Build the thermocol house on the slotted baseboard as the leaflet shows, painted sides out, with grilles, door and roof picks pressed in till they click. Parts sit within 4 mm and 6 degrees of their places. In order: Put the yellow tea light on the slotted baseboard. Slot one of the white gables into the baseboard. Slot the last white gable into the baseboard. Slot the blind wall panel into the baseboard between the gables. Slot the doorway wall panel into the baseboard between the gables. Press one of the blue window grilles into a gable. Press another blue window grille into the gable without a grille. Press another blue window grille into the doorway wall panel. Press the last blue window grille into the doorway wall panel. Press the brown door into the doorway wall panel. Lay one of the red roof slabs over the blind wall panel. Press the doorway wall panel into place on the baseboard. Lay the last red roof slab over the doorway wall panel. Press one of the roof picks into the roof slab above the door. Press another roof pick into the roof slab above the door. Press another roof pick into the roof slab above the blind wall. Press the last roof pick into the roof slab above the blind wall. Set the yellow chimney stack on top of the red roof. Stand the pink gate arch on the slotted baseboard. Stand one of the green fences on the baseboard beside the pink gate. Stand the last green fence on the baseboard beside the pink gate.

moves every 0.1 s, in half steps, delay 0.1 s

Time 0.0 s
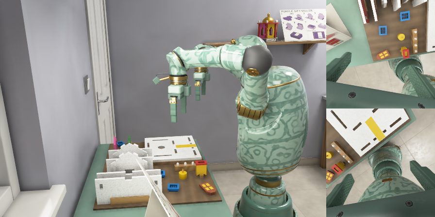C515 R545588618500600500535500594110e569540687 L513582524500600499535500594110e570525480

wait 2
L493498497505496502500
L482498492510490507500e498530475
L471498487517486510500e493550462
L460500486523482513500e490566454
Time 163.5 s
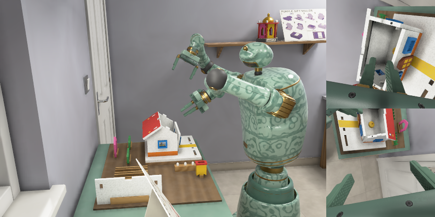C515 R524569682456583468415449486110e573569751 L521612629417556493555583505020e555556568

hold
L508506497512492503528
L515514496526484505500
L520522494537478506500
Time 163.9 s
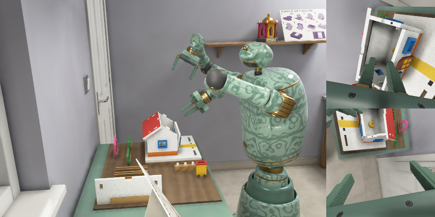C515 R524569682456583468415449486110e573569751 L522613629417555493553583513048e556555569

L523528493545474507500
L520526494542476508500
L516524494537478506500
L512526492537478506500
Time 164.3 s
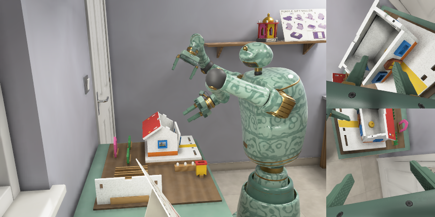C515 R524569682456583468415449486110e573569751 L526619628414551493543577547048e555556573

L512528492540478505500
L511528494537480506500
L508526493535480505500
L505530494537480506500
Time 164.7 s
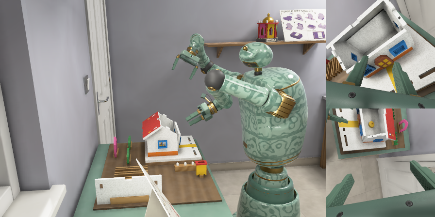C515 R524569682456583468415449486110e573569751 L528625626413549493529562573048e555558576

L503536493541478505500
L501532492539480506500
L501528494534484507500
L500524496529486504500
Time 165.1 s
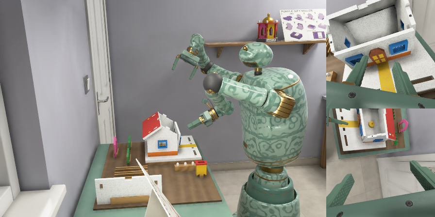C515 R524569682456583468415449486110e573569751 L529633625411546493513540591048e553563579

L498524495527486503500
L497524497527488503500e486550483
L492524499531488505500e473628433
L475536493537482506500e482674409
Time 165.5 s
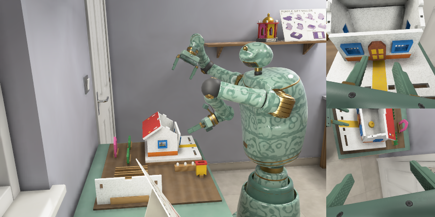C515 R524568682455583467415449486110e573569751 L528638624410544494503520598048e549579573

L460546486537482506500e502646426
L458534490522490505500e510582454
L467518496507498503500e508538473
L483508499
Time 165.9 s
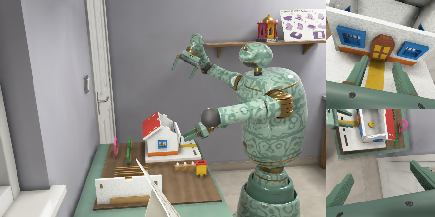C515 R524568682455583468415449486110e573569751 L520647622410542493492500600048e550600561

hold
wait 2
L500498500
hold
L494502499499498502500
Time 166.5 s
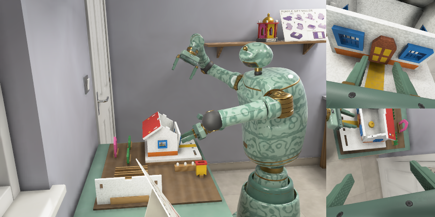C515 R524569682456583468415449486110e573569751 L518648621410542493492499600048e550600561

L484506497e503512499
L479508497497498501500e504516495
L479508497497498501500e503516497
L486504498e503514497
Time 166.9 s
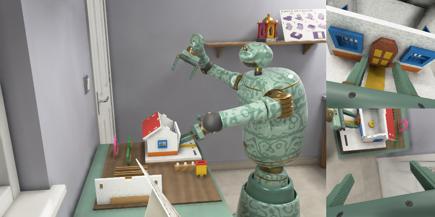C515 R524569682456583468415449486110e573569751 L515649621409541491491500600048e551602560

L492502499e505514494
L494500499e505512494
L496498498e504512495
L496498498e504514495
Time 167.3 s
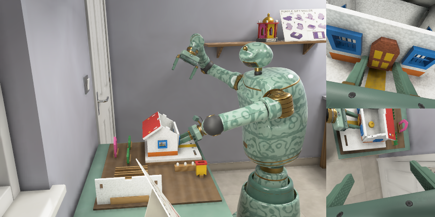C515 R524568682455583468415449486110e573569751 L512650621409541491490501600048e552606559

L496500500e504514495
L496498500e504514495
L496498500e504514495
hold
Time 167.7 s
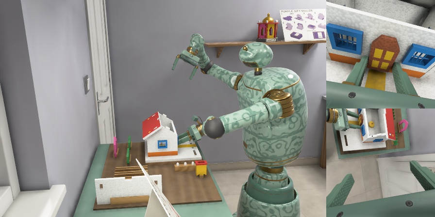C515 R524569682456583468415449486110e573569751 L511650621409541491491501600048e553609558

hold
hold
L501498498e505514498
Le509522495
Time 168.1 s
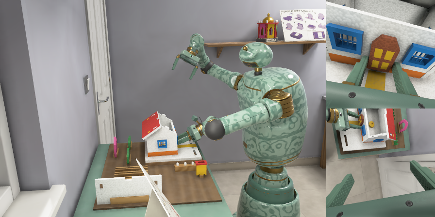C515 R524569682455583468415449486110e573569751 L511650621409541491491501600048e553609558

L503500499
hold
hold
L502498501500498500500
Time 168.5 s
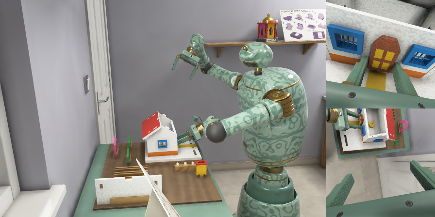C515 R524569682456583468415449486110e573569751 L511650621409541491491501600048e554612557

L504498500
hold
hold
L513494501e509522495
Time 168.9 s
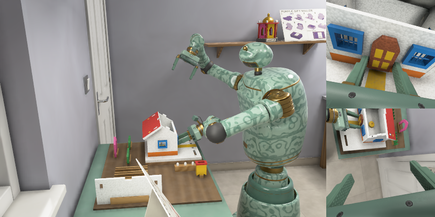C515 R524569682456583468415449486110e573569751 L512650621409541490490501599048e554613557

L530490502e520546496
L537488501e523554497
L534486502e525552498
L522490501e520536500
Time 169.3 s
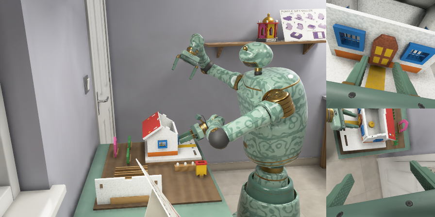C515 R524569682456583468415449486110e573569751 L518648621409541491490501600048e559623556

hold
hold
hold
hold
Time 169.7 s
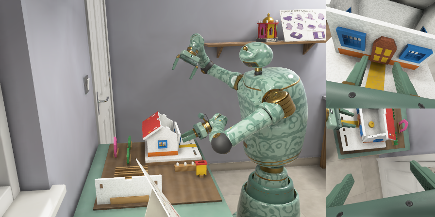C515 R524569682456583468415449486110e573569751 L520647621409541491490501600048e560625556

hold
L502500501
hold
L502500501
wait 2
L490504498
L479510497
L475512497
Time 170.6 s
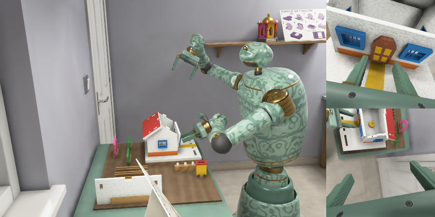C515 R524569682455583468415449486110e573569751 L519648621409541491490501600048e560625556

L477510498
L483504499
L489500500
hold
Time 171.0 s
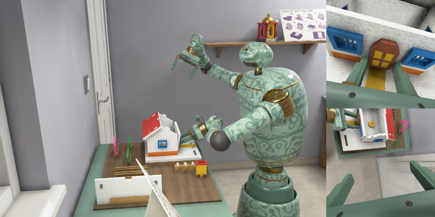C515 R524569682455583468415449486110e573569751 L514650621409541490490501599048e558622556

L496498498
L496498498
L496500500
L496500500e495490502
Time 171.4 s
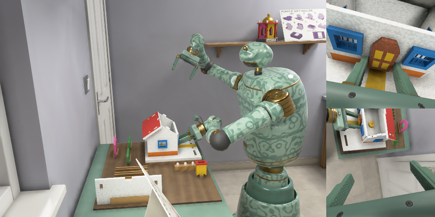C515 R524569682456583468415449486110e573569751 L512650621409541490490501599048e558621556

L496498500
hold
hold
hold
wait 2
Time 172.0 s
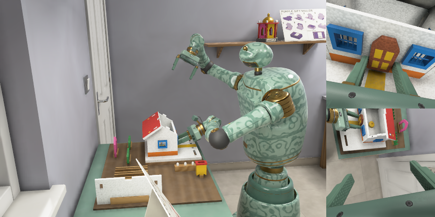C515 R524569682456583468415449486110e573569751 L512650621409541490490501599048e557619556

L498500499
hold
hold
hold
L503498499
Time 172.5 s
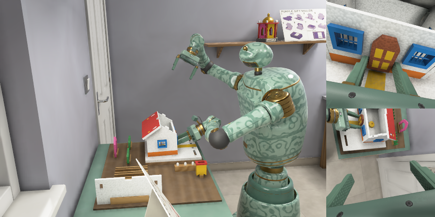C515 R524569682456583468415449486110e573569751 L511650621409541490490501599048e557619556

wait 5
L502500501
hold
hold
hold
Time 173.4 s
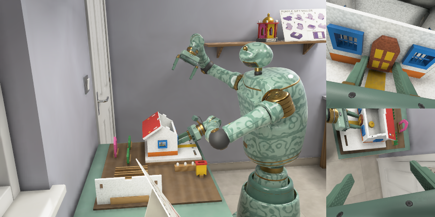C515 R524569682456583468415449486110e573569751 L512650621409541490490501599048e557620556

hold
L503498499
hold
hold
hold
L502500501
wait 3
L503498499
hold
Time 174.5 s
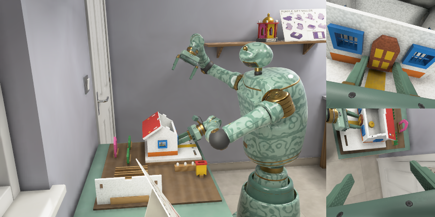C515 R524569682456583468415449486110e573569751 L512650621409541490490501599048e558620556

L503500499
hold
L502498501
L502498501
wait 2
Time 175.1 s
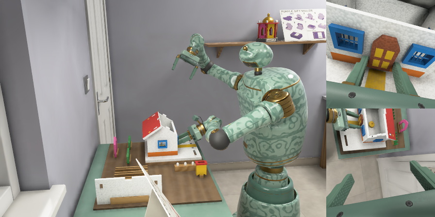C515 R524569682456583468415449486110e573569751 L512650621409541490490501599048e558620556

hold
L504498500
L522490501
L538478498497500501480
L532456477484504502500e504504486
L513436456469508501500e495476467
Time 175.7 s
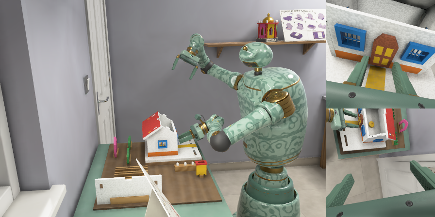C515 R524569682456583467415449486110e573569751 L518647620409541490491504600028e559623554

L495426438457512503500e491454452
L484426429449512501500e489434442
L480428423445514500500e492416435
L477428419443514501500e500402428
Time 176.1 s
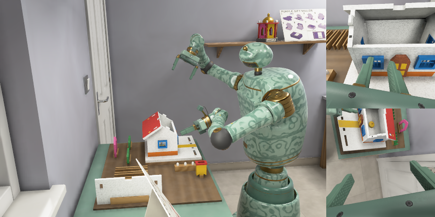C515 R524569682456583467415449486110e573569751 L517631607408537486501536593028e557609542

L479438425447514500500e511410432
L480448432452512500500
L483458440458512501500
L485466445461510498500
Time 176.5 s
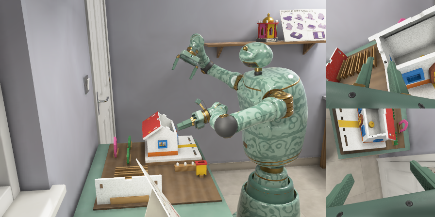C515 R524569682456583467415449486110e573569751 L512618591407532484511568572028e561591527

L485466436455512497500
L483464426446514498500
L483466420444516499500e562450440
L483472420442516498500e567458438
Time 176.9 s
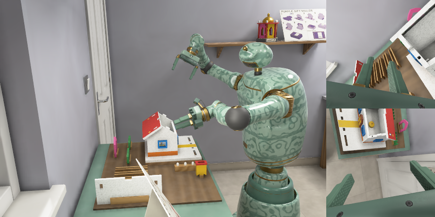C515 R524569682456583467415449486110e573569751 L509611576406528483519589542028e572580514

L486478419440516497500e572470442
L489488423440516497500
L491494422440516497500
L492502424441514495500
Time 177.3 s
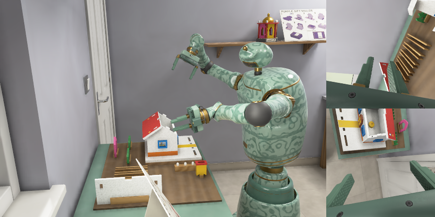C515 R524569682456583467415449486110e573569751 L506607558404523484524597497028e589576502

L492508426441514495500
L493516427442516493500e570522466
L499524429442516493500e568536471
L502532428442516493500e563534478
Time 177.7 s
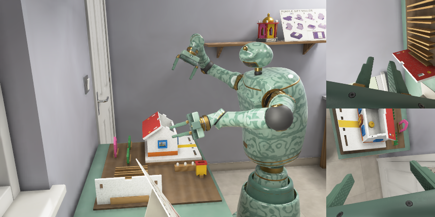C515 R524569682456583467415449486110e573569751 L505610542403522486526584453028e603581495

L501540430442514493500e553530484
L502548433442516493500e546530490
L505556436442516492500
L506566437442516492500
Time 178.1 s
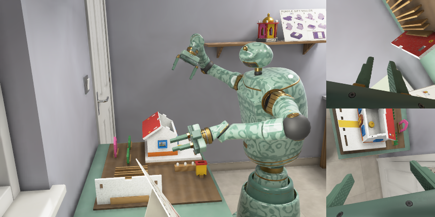C515 R524569682456583467415449486110e573569751 L505619526403522489522554419028e614587492

L507574440442516492500
L507582442445516491500
L494578449451514491500e492518503
L479568460461512494500
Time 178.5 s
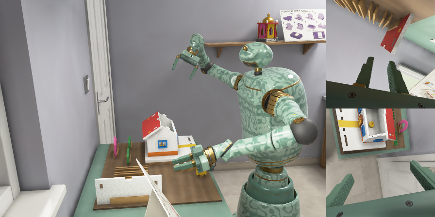C515 R524568682455583468415449486110e573569751 L506634514403524490514518403028e617589492

L467548476477508496500
L465520491
L478506499
hold
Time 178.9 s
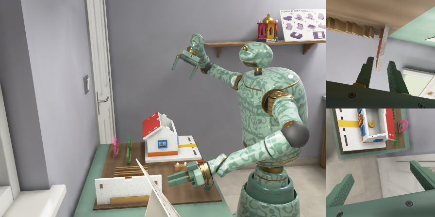C515 R524569682456583468415449486110e573569751 L500645508404526492508499400028e610592493

hold
hold
L486500498501498498500
L469502497503496497500
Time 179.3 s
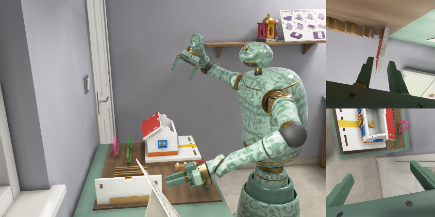C515 R524568682455583468415449486110e573569751 L498645508404526491509499400028e608592494

L464504497
L470506498503500499496
L483504499
L496500500500500500496
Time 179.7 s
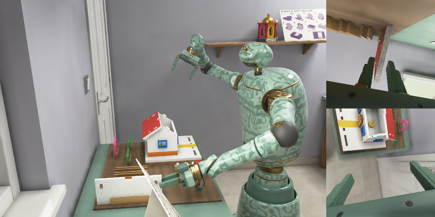C515 R524569682456583468415449486110e573569751 L492646507404527491510501400024e602592496

hold
L502498501500500500496
hold
L502500501500500500496
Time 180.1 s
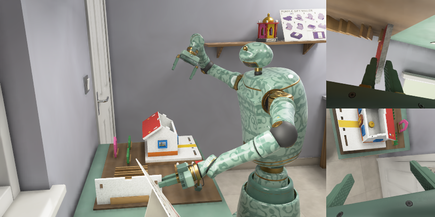C515 R524569682456583468415449486110e573569751 L492646507404527491510501400016e602592496

hold
L501498498500500500497
hold
L500498500500500500497
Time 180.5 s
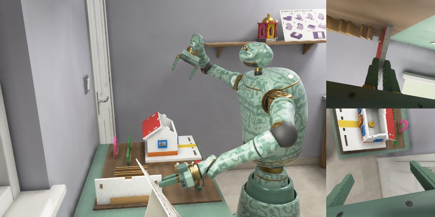C515 R524569682456583468415449486110e573569751 L492646507404527491510501400009e602592496

hold
L502496501
L502474501
L501448498
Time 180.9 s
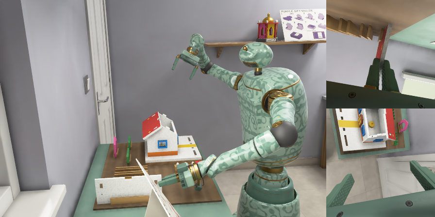C515 R524569682456583468415449486110e573569751 L492645507404528491510501400007e602592496

L501422498497500501497
L503406503500500500500
L504402520505508498500
L509402535511518496506e532476492
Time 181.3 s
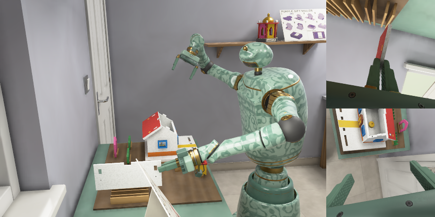C515 R524569682456583468415449486110e573569751 L492628508404528492509502400006e607587494

L512408547514524493500e529476493
L512412551516526494500
L514426548516524494500
L513442543514522493500
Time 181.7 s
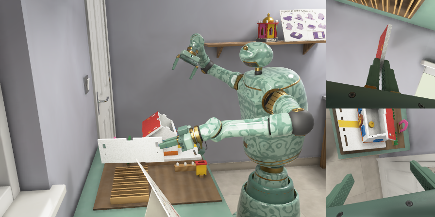C515 R524569682456583468415449486110e573569751 L494607520406531515489515402006e614578493

L511450538511520494500e504460506
L511452538511518494500e502470505
L512456542512520492500e499490502
L513460545512522492500e494508499
